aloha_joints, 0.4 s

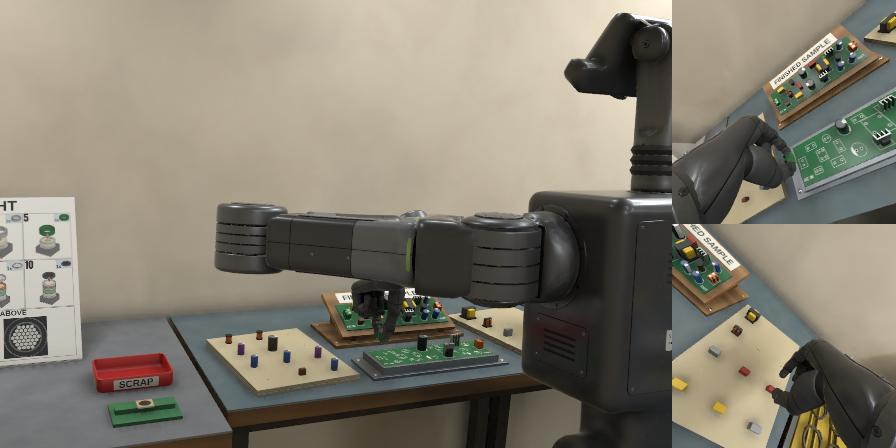R joints 111 62 -116 108 66 -46 46, 530 -284 873, 0 1 -100, 98 18 0, 8, tips 15 30 124, 15 63 125, 6 43 74, -10 41 66, -22 39 60. L joints 92 49 -95 129 45 -84 89, 448 157 871, 2 1 -100, -100 -9 -2, 4, tips 16 -34 124, 17 -59 126, 6 -45 62, -10 -43 56, -22 -41 51. Torso joints 232. Camera -658 727 1301, 90 -38 -19, -38 -92 6
[1.599, 0.847, -1.653, 2.246, 0.784, -1.472, 1.557, 0.04, 0.016, -0.034, 0.124, 0.017, -0.059, 0.126, 0.006, -0.045, 0.062, -0.010, -0.043, 0.056, -0.022, -0.041, 0.051, 1.931, 1.090, -2.030, 1.880, 1.158, -0.809, 0.809, 0.09, 0.015, 0.030, 0.124, 0.015, 0.063, 0.125, 0.006, 0.043, 0.074, -0.010, 0.041, 0.066, -0.022, 0.039, 0.060, 0.232]

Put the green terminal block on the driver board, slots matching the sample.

[1.580, 0.823, -1.662, 2.231, 0.765, -1.470, 1.572, 0.00, 0.018, -0.052, 0.118, 0.019, -0.041, 0.119, 0.006, -0.045, 0.063, -0.011, -0.042, 0.057, -0.021, -0.041, 0.051, 1.894, 1.094, -2.017, 1.861, 1.118, -0.813, 0.852, 0.09, 0.015, 0.030, 0.124, 0.015, 0.063, 0.125, 0.006, 0.044, 0.074, -0.010, 0.041, 0.065, -0.021, 0.039, 0.060, 0.236]
